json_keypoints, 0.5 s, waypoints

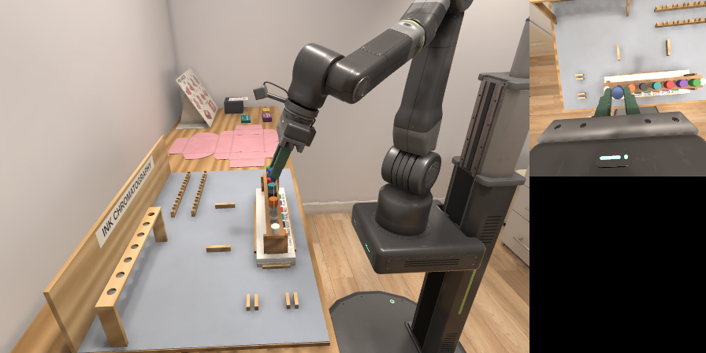R 443 160 236, 37 -1 -93, -1 -100 0, 21. Base. Camera 479 782 539, -2 -89 -46, -100 3 -3
{"arm": {"points": [398.7, 160.8, 347.8, 443.6, 180.8, 236.4, 443.4, 139.4, 236.6]}, "base": [0.0, 0.0, 0.000]}

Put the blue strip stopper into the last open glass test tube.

{"arm": {"points": [397.8, 160.8, 304.3, 443.6, 170.1, 193.3, 443.5, 149.7, 193.4]}, "base": [0.0, -0.2, 0.000]}
